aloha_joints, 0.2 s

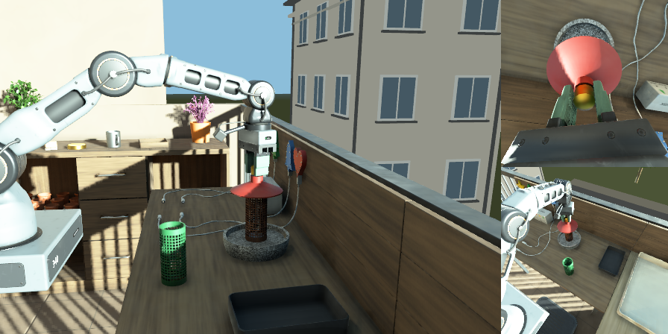R joints -10 47 57 0 76 165, 640 102 218, 0 1 -100, -42 91 1, 28. Torso joints 482. Camera 474 -942 456, 14 97 -22, 99 -14 1
[-0.172, 0.821, 0.997, 0.005, 1.324, 2.878, 0.30, 0.482]

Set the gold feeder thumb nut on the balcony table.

[-0.172, 0.819, 0.991, 0.005, 1.332, 2.678, 0.00, 0.482]
